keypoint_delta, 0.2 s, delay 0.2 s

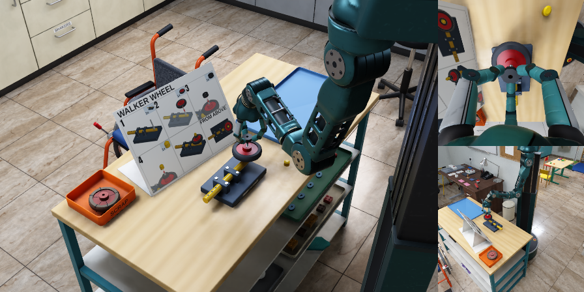R 68 1053 1296, -2 100 4, 32 4 -95, 26, tips 0 -21 152, 18 10 151, -19 11 151. Base. Camera 1201, -1 64 77, 100 2 0

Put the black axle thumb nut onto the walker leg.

R500502500505501486495500514t500526485i473482482m527481481 B500500500
